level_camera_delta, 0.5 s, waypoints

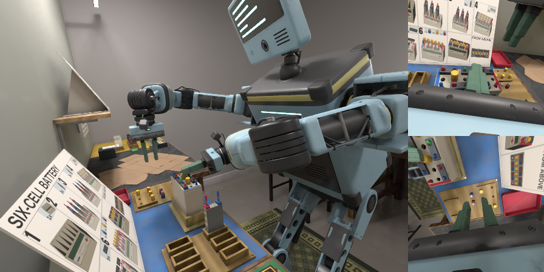R -213 211 675, 0 100 0, -90 0 -44, 24. L -88 250 618, -95 22 -21, -21 0 98, 0. Base. Camera 408, -2 22 98, 100 10 0

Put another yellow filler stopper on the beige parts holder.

R600503428500500499500 L500513500500500495501 B500500500
